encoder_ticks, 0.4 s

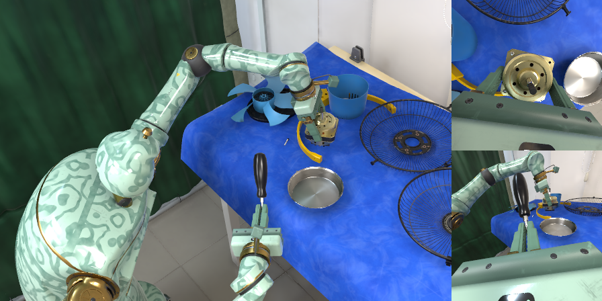R joints 85 26 -38 114 -93 57 -46, 570 38 154, 0 100 -3, 99 1 10, 5. L joints -10 126 48 84 -94 88 -14, 697 395 100, 33 -4 -94, -16 -99 -1, 84. Torso joints 8. Camera 741 -851 1253, -18 69 -70, 98 14 -12
3017,2341,1621,3348,991,2700,1522,5,1935,3484,2590,3008,977,3049,1894,84,8

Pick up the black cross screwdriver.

3015,2341,1621,3350,991,2699,1522,0,1989,3477,2566,3114,903,3073,2173,74,8
